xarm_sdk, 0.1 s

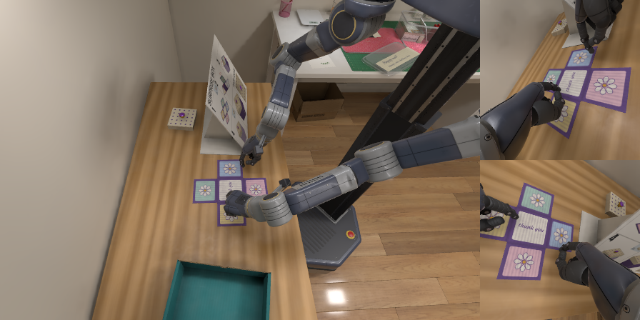R 320 -240 56, -19 37 -91, 42 -81 -42, 0, tips 32 78 94, 29 109 121, 5 41 64, -10 38 59, -22 38 55. L 485 -153 30, 0 0 -100, -18 98 0, 0, tips 33 -78 95, 29 -110 121, 5 -41 64, -10 -38 59, -22 -38 54. Base. Camera 724 73 788, -40 -41 -82, -76 65 5
right.set_servo_cartesian([320.4, -239.7, 55.9, -155.3, 0.1, 27.3])
right.set_gripper_position(0)
right.move_thumb(32.5, 78.3, 94.2)
right.move_index(28.8, 109.3, 121.4)
right.move_middle(5.4, 40.5, 64.0)
right.move_ring(-9.6, 37.9, 59.0)
right.move_little(-21.6, 37.8, 55.0)
left.set_servo_cartesian([484.6, -152.9, 29.9, 180.0, -0.1, -169.4])
left.set_gripper_position(0)
left.move_thumb(33.1, -77.7, 94.8)
left.move_index(28.8, -110.2, 121.5)
left.move_middle(5.4, -40.6, 64.1)
left.move_ring(-9.8, -37.5, 58.6)
left.move_little(-21.9, -37.6, 54.3)
base.move(0.0, 0.0, 0.0)

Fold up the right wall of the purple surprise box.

right.set_servo_cartesian([319.9, -240.9, 55.3, -154.9, -0.3, 27.8])
right.move_thumb(33.0, 78.2, 94.6)
right.move_index(28.8, 109.1, 121.3)
right.move_middle(5.3, 40.6, 63.7)
right.move_ring(-9.6, 37.8, 59.0)
right.move_little(-21.2, 37.5, 54.9)
left.set_servo_cartesian([484.6, -153.3, 21.1, 180.0, -0.1, -169.4])
left.move_thumb(33.3, -77.8, 94.9)
left.move_middle(5.6, -40.2, 64.6)
left.move_ring(-9.7, -37.9, 59.0)
left.move_little(-21.7, -37.7, 54.2)
base.move(0.0, 0.1, 0.0)
